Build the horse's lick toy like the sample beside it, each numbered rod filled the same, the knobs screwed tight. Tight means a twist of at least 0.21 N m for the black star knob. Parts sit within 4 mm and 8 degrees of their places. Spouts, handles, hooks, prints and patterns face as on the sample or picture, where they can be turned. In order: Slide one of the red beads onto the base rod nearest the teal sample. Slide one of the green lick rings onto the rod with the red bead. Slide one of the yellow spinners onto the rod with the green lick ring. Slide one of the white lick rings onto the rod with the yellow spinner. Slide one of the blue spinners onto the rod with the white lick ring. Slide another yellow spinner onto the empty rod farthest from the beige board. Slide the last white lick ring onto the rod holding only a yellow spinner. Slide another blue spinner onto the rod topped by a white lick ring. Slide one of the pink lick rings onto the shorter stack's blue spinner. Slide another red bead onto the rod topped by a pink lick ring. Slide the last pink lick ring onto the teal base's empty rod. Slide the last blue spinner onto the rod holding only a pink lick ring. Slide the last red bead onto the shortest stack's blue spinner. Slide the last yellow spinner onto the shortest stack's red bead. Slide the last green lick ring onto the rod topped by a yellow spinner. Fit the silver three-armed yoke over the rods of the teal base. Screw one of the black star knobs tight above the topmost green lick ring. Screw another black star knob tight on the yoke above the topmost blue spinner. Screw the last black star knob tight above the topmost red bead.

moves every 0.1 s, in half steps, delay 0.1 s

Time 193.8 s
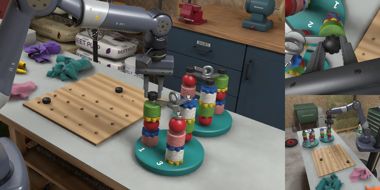C527 R516631503500600500401500514029e441547470

R499502497500612500500
R499502497500604500500
R499502497500566500500
R499502497500524500500
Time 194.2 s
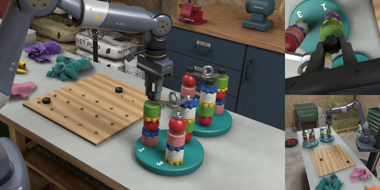C527 R516631503500600500438500579029e441547470

hold
hold
R499498497
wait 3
R499498497500500500514
hold
